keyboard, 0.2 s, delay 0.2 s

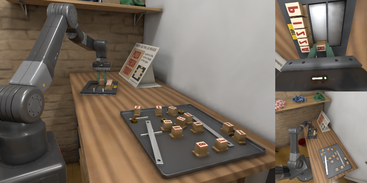R -217 326 1212, 1 100 -1, -100 0 -5, 29. Base. Camera 365, 1 31 95, 100 -5 0

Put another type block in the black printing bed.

> z11
